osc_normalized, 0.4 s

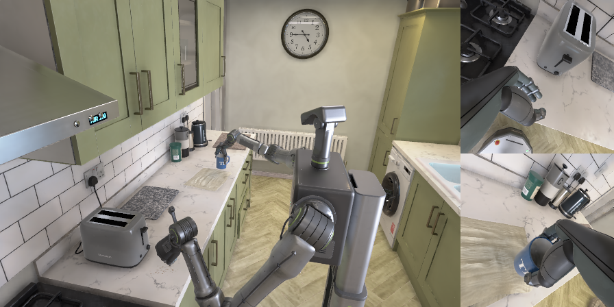R 645 -846 1019, 2 -1 -100, 76 -65 2, 70, tips 18 9 148, 25 97 149, 4 96 149, -14 90 145, -33 92 130. L 584 135 1056, 0 -79 -61, -74 -41 53, 25, tips 18 -35 148, 25 -77 149, 5 -77 149, -15 -77 144, -33 -80 130. Camera 172 999 1828, 20 -91 -37, -97 -22 2

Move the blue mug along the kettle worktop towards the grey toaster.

[0.218, 0.382, -0.024, 0.001, 0.004, 0.191, 0.04, 0.000, 0.000, 0.000, 0.000, 0.000, 0.000, 0.000, 0.000, 0.000, 0.000, 0.000, 0.000, 0.000, 0.000, 0.000, 0.000, 0.000, 0.000, 0.000, 0.000, 0.000, 0.57, 0.000, 0.000, 0.000, 0.000, 0.000, 0.000, 0.000, 0.000, 0.000, 0.000, 0.000, 0.000, 0.000, 0.000, 0.000]
